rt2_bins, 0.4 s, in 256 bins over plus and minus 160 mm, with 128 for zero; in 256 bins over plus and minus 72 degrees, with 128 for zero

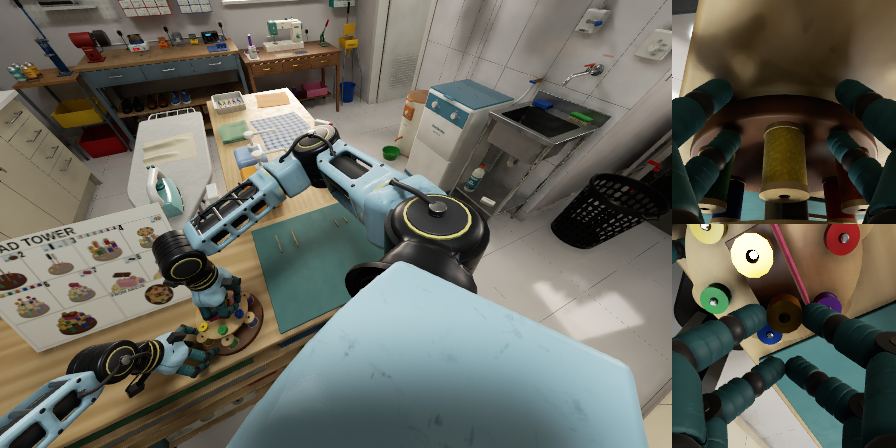R 420 -107 134, -1 0 -100, 48 -88 0, 18, tips 19 -17 130, 19 17 130, -19 8 128, -19 -7 128. L 456 6 26, -4 -35 -94, 99 -10 0, 60, tips 19 38 131, 19 -38 131, -19 -37 131, -19 37 131. Base. Head -60 50. Camera 90 -66 684, 32 -55 -77, -86 -51 0

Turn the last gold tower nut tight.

0 140 123 128 128 128 213 214 128 128 128 128 128 128 128 131 129 128 125 129 128 128 128 128 128 128 118 128 128 128 128 128 128 128 128 128 128 128 128 128 128 128 128 128
